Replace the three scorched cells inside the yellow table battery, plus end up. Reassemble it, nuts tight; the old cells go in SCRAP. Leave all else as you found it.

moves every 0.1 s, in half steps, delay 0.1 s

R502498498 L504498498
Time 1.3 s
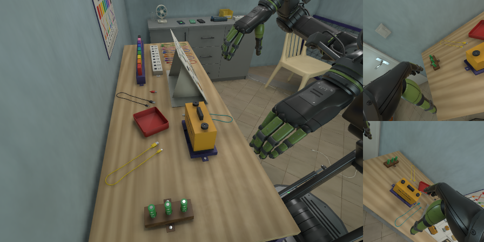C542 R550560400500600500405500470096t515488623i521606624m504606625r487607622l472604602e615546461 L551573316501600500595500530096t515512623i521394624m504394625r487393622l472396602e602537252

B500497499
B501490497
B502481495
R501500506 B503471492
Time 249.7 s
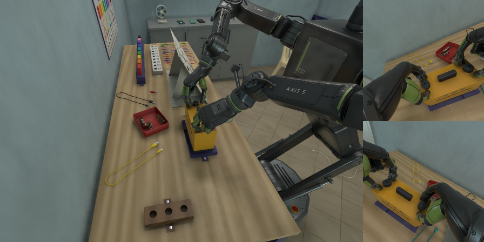C542 R513608398512596474408501460033t514523624i524571625m506573625r490540564l479539559e554538490 L519608363491595528596500529031t515476624i524430625m506430625r490460563l479461557e587540293

R496498500496446502500m500500501 L505500506500408498500r500500502e443488578
R498498500498450502500 L505500506500398500500
R502498500498458502500 L507498505500398500500
R504500500500470502500 L507500505500408498500i499500500e452510591
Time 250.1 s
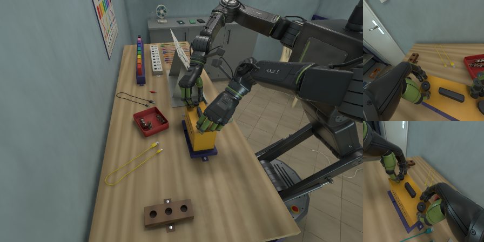C542 R512608398522595480432500426033t514523624i524571625m506572626r490540566l479539560e553546492 L519608364473595514546500589032t515477625i524430625m506430625r490460566l479461559e572540313

R502500500500482502500m500499500 L504500504500432498500l500500501
R504500498500490500500 L504500502500466498500
hold
hold
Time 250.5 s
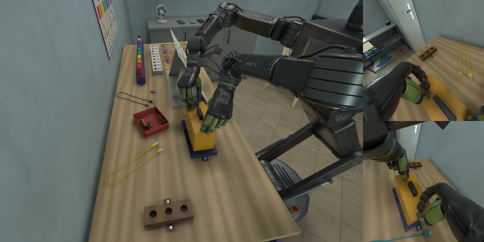C542 R512608398523596482439499421033t514523624i524571625m506572626r490540566l479539560e553548492 L519608364471596505517500599032t515477625i523430625m506430625r490460566l479461560e568541321

Rm499500500
Rt501504500i500495500m500494500 Lt500494499i500504500m500504500
hold
Rt500504500i500495500 L502498500500502500500t500495500i500504500m500504500
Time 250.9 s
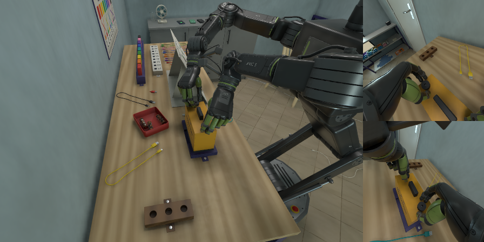C542 R513608398523596482439499421028t515525624i524568625m506569626r490540566l479539560e553548492 L519608364471596505517500599027t515474624i523432625m506432625r490460566l479461560e568541322

R502498500500502500500t500503500i500496500m500495500 L502498500500504500500t500499500i500504500m500499500
Rt500503500i500497500 L502498500500506500500t501494499m500503499l500500499
R504500500502502500500t500504499i500497499m500497499 L502498500500508500500i500502499r500500499
R504500500502504500500t502521493i498489496m499490495r500500498l500501498 L502498498500520500500t501492498i500503499m500506499r500500498l501500498
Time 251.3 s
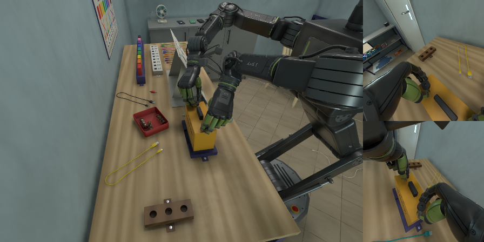C542 R513608398523596481438499421022t515528624i524564626m507565626r490540566l479539560e553548492 L519608364471596506520500598023t515472624i523435626m506432625r490460566l478461559e568541321

R504498500500510500500t504534485i497482493m499483491r500500497l501500497 L502498496500538500500t501492498i499505499m500505499r500500497l501500498
R502498500500520500500l501500497e506474499 L501498494500562502500t500492498i499506499m500504499l500500498e529490441
R502496500500534500500t504526490i498485495m499486495r500500497l501501497 L499498494500588502500t500490497i499507498m500504499
R504496500502544500500t503520493i498488496m499489496r500500497l501500497 L499498494500600500500t500488497i499507498m500504499r499499498l500499498e558500404
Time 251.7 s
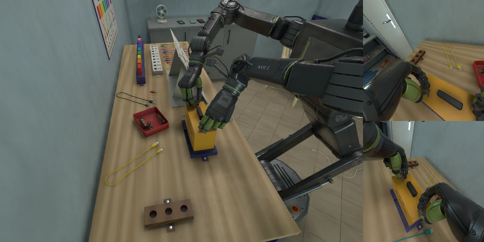C542 R513608398520596478427500431018t515531623i524563625m506564624r490540562l479540556e554543492 L519608364477596518561500579019t515470624i523435625m506436624r491460563l479461557e575539309

R504498500502548498500t503519494i498489497m499490497r500500497l500500498e503478494 L499498494500596500500t501487497i499508498m500505499
R506498499502552498500t502515495i498491497m500492497r500500497l500500498e496516500 L500498496500588500500t501486496m500505498r500499498
R504500502502562498500l500500498e492524499 L498498498500582500500t501485496i499510498m500506498l500500499
R504500502500572498500t503516495i499490497r499501498l500501498 L498498500502578500500t500484495i499511497m500507497l500500499e537500463
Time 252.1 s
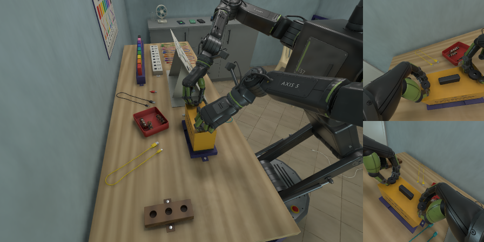C542 R513608398512596474409500459019t514530624i523563625m506564625r491540559l479540554e554541492 L519608364492596527595500531018t515469624i523435626m506437625r490459561l479460555e584540296

R506498501502578500500t503519494m500491496l500501498 L500498500502574500500t501483494i499511496r500500498l500500499
R506498501502582500500t503521493i499489496m500490496r500501498 L498498500500566500500t501482494i499512496m500508497r500499498l500500498e511496491
R506500499502588498500r500501499l500501499 L498498500500558500500t502481494i498512496l500499498
R506498499502598498500 L498498502502550500500t502480493i498513496m499509496r499499498
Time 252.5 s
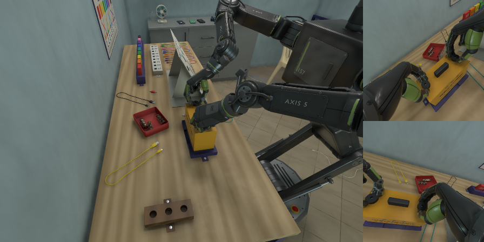C542 R513608398495596471401499515018t514530624i524562625m507563625r490541557l479541552e551541484 L519608363507596528598499480018t515469624i524436625m507437625r490458559l478459553e589540291

R506498497502606498500t504521493i498490497r500502499e473498382 L498498502502546500500t502481494i498512496m499509497r499499498l500499498
R506498495502600498500 L500498502500538502500t501486496i499510497m500506498r500499498
R506498495502584498500 L500498502500528502500t501488497i499509498m500505499
R506498497502552498500 L502498502500516500500
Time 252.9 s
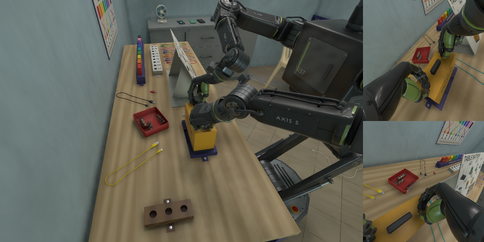C542 R512607397475595483442499581018t514530624i524562625m507564625r490543556l478541551e545542459 L518608363515596525586500449018t515470624i524436625m506437625r490457556l478458551e588547290

R504498500500522498500t504520494m499491497 Lt501488497i498508498m500504498
Lt501490497
R502498500500500498500t504514496i498492498m499493498 Lt500491498i499507498m500503499
Li499506498
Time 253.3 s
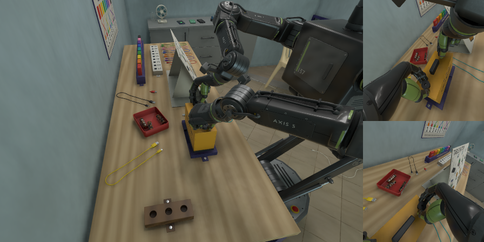C542 R513607397474596485450500586018t514530624i524563625m506564625r490543556l478541551e545543456 L518608364516596525585500447019t515470624i524436626m506437625r490457556l478458551e588548290

Rt504516495i498491497m500492497
Rt503514496i498492497m500493497 Lt501492498m500503499
R502500502500498500500t501506499i499497499m500497499 L502498502t500497499i500502499m500501499
R502500502498494500500t500499500i500501500m500501500 L502498502500498500500t500501500i500499500m500499500
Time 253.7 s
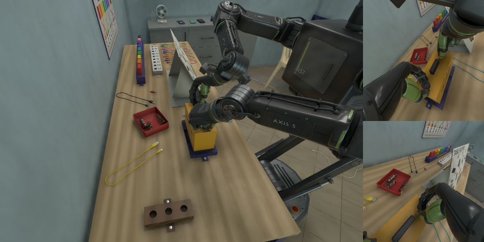C542 R513607397475596486449499586019t515529624i524563625m506564625r490543556l478541551e545542456 L518608363516596525585500447019t515470624i524435625m506436625r490457556l478458551e588548290

R502498502498474500500t500497500i500503500m500503500 L502498502500492500500t500503500i500497500m500497500
R500500504498448500500t500496500i500504500m500505500e505490554 L504498502500486500500t500505500i500496500m500495500
R498500504498420502500t500495500i500506500m500506500r500500503l500500502 L504498502500474500500t500506500i500495500m500494500r500502503l501502502
R497498506498400502500m500506501r500499504l500499503e520494607 L504498502500462500500t500504500m500494501r500501503l500501503
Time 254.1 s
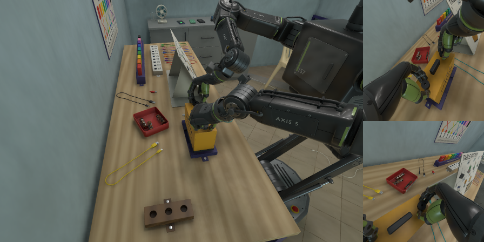C542 R513607397482596477422500562028t515525624i524569625m506568624r490543557l478541552e546541466 L519608363513595527590500457029t514475624i524431625m506431625r490457557l478459552e589545289

R499498506498398500500i500502500m501505501r500496505l501498506 L504498502498454500500i500499500m500497501r500502507l501502506e505464508
R499498506496406500500r500498505 L504498502498448500500e500488504
R496498502496412502500m501503501r500500504l500500503 L504500502500440500500t501500500r500500503l500500502
R496500500496418502500m500502501r500501503l500500502e523508558 L504500500502432500500r500500502l500500502
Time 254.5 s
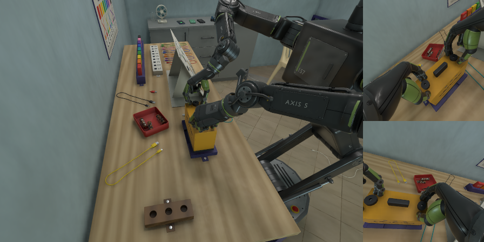C542 R513607398499596471400500504033t515523624i524571625m507572625r490540563l479539557e550542483 L519608364504596529599499488033t514477624i524430626m506428625r490459563l479461557e589541290

R498500500498424500500r500500502e519492534 L504500500500426500500r500500502
R498500500498430500500r500500502 L504500502500418500500
R498500498498438500500m500501501l500499501 L506500503500412500500m500501500l501500501
R498498498496444502500e498518504 L506500503500406498500e441492578
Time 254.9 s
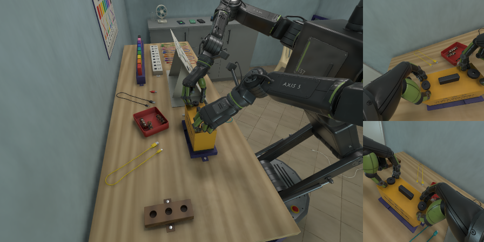C542 R513608398515596475413501451033t515523624i524571625m506572625r490540565l479539559e554542492 L519608364487596527590500543033t515477624i524430626m506429625r490459565l478461559e584540295

R498498500496450502500m500501501l500500501 L504500504500396498500r500501501l500500501
R500500500498458502500m500500501 L507500505500396498500e441502600
R502500500500470500500 L507500507500408498500
R504500498500480500500 L507498505500434500500
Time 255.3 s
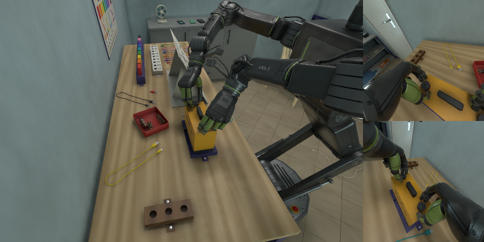C542 R512608398522596480434499425033t515523624i524571625m506572626r490541566l478539560e553547493 L519608364473595512538500592032t515477624i524430626m506429625r490460566l479461560e572539313

L506500501500468498500
Rm500499500 L504498498500490498500
hold
hold
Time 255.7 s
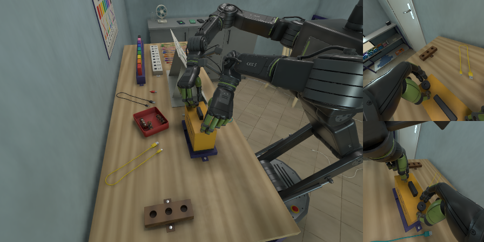C542 R512608398523595481439499421033t515523624i524571625m506571626r490541566l478539560e553550493 L519608364471596505517500599032t515477624i524430626m506429625r490460566l478461560e568541321

Rt500504501i500495500m500494500 Lt500495500i500506500m500505500
L502498500500502500500
Rt500504500i500495500m500494500 Lt500495500i500506500m500506500
Rt500503500m500499500 L502498500500504502500t500496500m500500499
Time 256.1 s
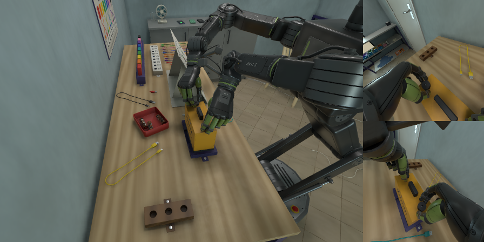C542 R513608398523595481439499421024t515527625i524566625m506565626r490541566l478539560e553550492 L519608364472596505517500598024t515473625i524435626m507432626r490460566l478461560e568541321

R504500500502502500500t501510497i499496499m500495498r500500499l500500499 L502498500500508502500t500493498i499504499m500505498r500500499
R504500500502504500500t502522493i498490497m499489496r500500497l501500497 L500498500500514500500r500499498l500500498
R504498500500508500500t503531487i498486495m499484493 L500498498500530500500t500492498i499506499m500506499
R502498500500514500500t503529488r499500497l501501497 L502498496500552500500t500491498i499507498m500504499r500500497l501500497e524488454
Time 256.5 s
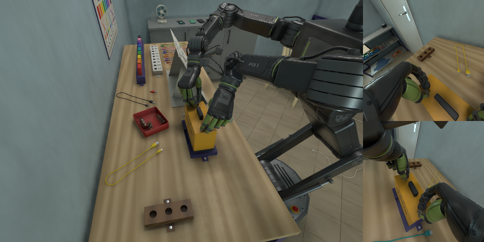C542 R513608398523596481437500422018t515531624i523562625m506565625r491541564l479539558e553549492 L519608364472596507526500597020t515471624i523436626m507435625r490460565l478461559e569541320

R502498500500528500500m499483493r499500497 L501498494502580500500t500490498r500500497
R502498500502540500500t503526490m499484494r500500497l500500498 L499498494500600500500t501488497i499507497m499505498r500500497l501499498e556496405
R504498500502548498500t503524490i498489496m499485494r500500497l500500498 L499498494500600502500t501487497i499508498l500499498
R504498502502554498500t502522492i498491497m499488495l500500498e501482494 L499498494500594502500t501486496m500506498r500499498e557508422
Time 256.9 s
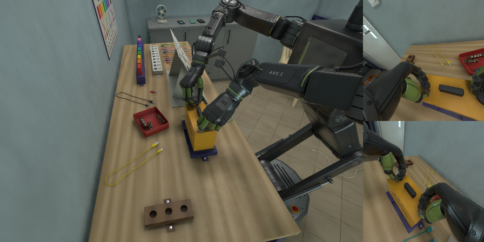C542 R513608398517596476418500442017t515531624i523562624m506564625r490541560l479540555e554541492 L519608364484596524582500557019t516471624i524436625m506436624r490459561l479460555e580540301

R504500504502560498500t502519494i499493498m499489496r500501497l500501498e496508496 L498498496500586500500t500485496i499509498m500506498
R504500504502568498500t502518494m500490496l500501498 L498498498500580500500i499510497m500507498r499499498l500500499
R504500504502576498500t502516495i499493498m500490497r500501498l500501498 L498498498500574500500t499484495i499511497e528496473
R504500502502582498500t501515495i499494498m500491497r500501498 L498498498500566500500t500483494i498511496m500508497r500499498l500499498
